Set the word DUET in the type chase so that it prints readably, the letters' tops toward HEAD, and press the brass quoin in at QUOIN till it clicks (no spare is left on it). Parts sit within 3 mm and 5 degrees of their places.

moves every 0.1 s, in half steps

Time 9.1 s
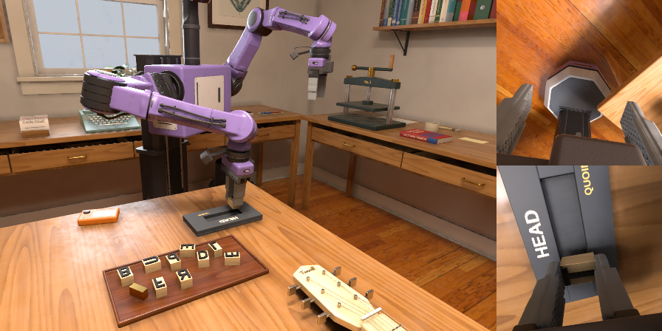C518 R495600465493599512448486585033e418524449 L562536542500600500456500410094e514469610

hold
hold
R500510500
R500518500
R500524500500502500500
R501522499
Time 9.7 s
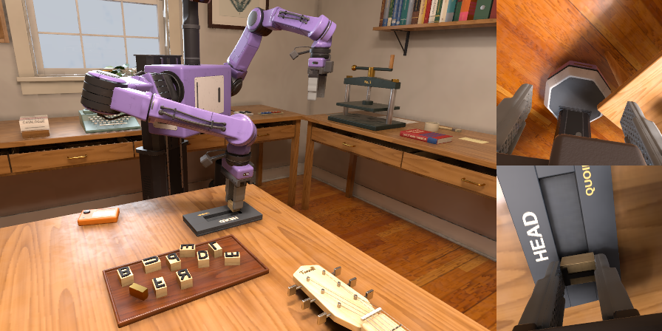C518 R495602465493599512448486585033e419524449 L562536542500600500456500410094e514469610

R503518497
R503512494499500499500
R503508494494500497500
R503506497489500494500
R501506501483500491500
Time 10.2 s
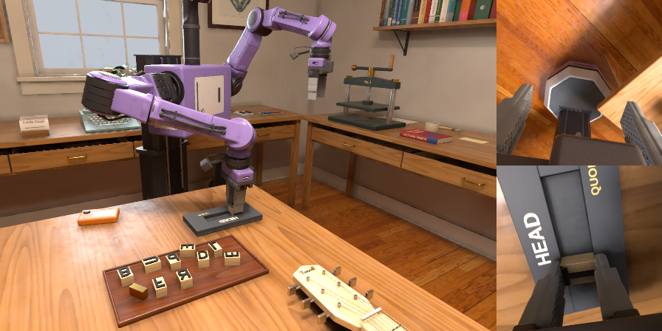C518 R495605465495599509449490585033e419525449 L562536542500600500456500410094e514469610

R503508503482500490500
R504510504485500490500
R504512507490500493500
R504510507e503508500
R504506507e501508499
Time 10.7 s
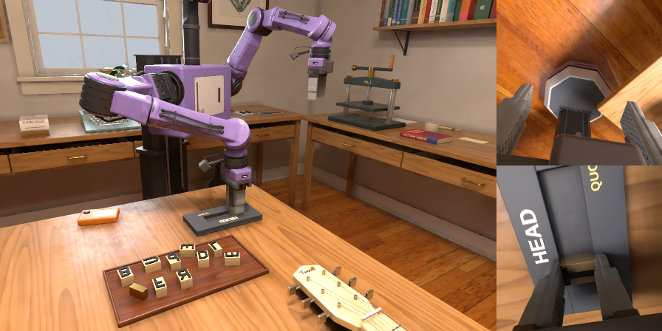C518 R496607466500600500449500586033e418525449 L562536542500600500456500410094e514469610

hold
R500500503500500500500
R500500503
hold
hold
R500500503500500500510
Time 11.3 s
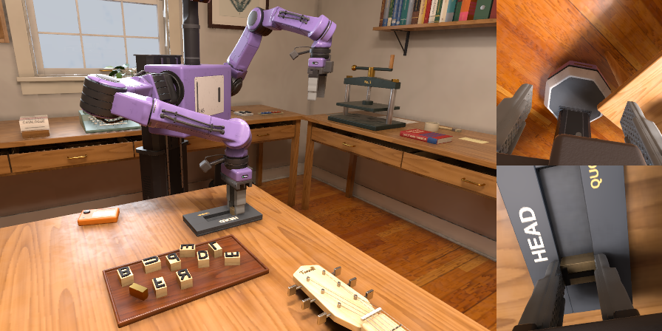C518 R496607466500600500448500586033e418526449 L562536542500600500456500410094e514469610

R500500503500500500507
hold
R500500500
R499492499
R500480500
R493460487500494500500
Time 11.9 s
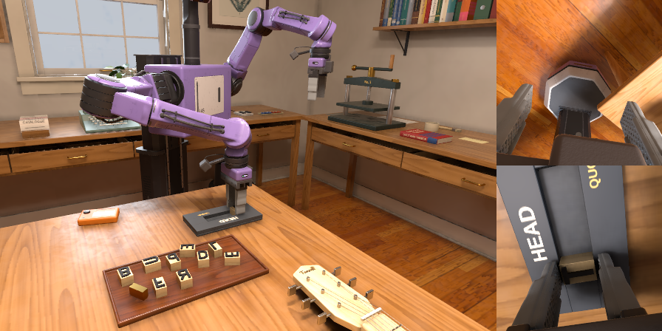C518 R496606466500600500448500586040e418526449 L562536542500600500456500410094e514469610

R481442463500482500500
R461438427500458500500
R443450389500432500500
R428470365501406501500
R420486350500388503500
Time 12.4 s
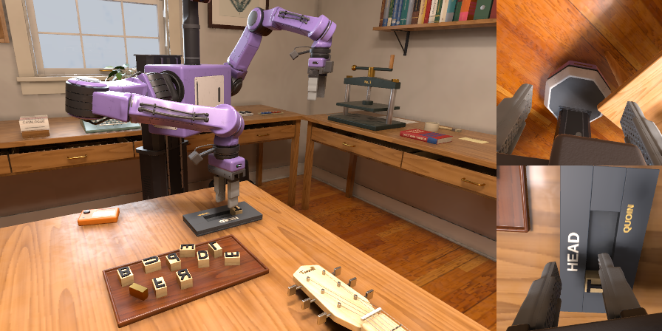C518 R490596454501600500430501571040e405529451 L562536542500600500456500410094e515469610

R417498347499384501500
R421504352499390501500
R428512368499406501500
R440518386499428501500
R453522415499450501500
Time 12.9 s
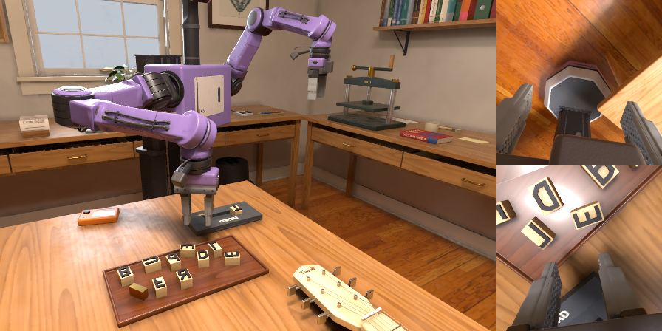C518 R474597424500600501400500502040e397534455 L562536542500600500456500410094e514469610

R469524444
R483520470
hold
R497506494
hold
